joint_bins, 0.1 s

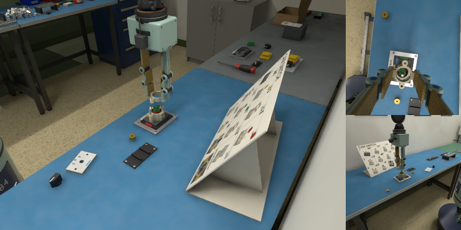R joints -23 24 118 1 37 -39, 618 254 123, 2 2 -100, 87 -49 0, 53. Torso joints 46. Base. Camera 764 -453 553, -11 80 -59, 99 13 -1

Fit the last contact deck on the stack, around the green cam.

128 128 128 128 128 128 71 128 128 128 128
